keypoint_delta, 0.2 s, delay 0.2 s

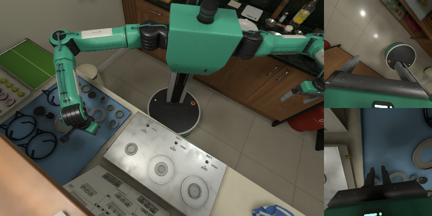R -303 744 236, -1 100 0, -93 -1 36, 20. L 712 588 376, 0 100 0, -100 0 6, 110. Base. Camera 833, 6 89 46, 100 -7 0

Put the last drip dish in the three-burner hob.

R409526542501501500501501501 L500500500 B500500500
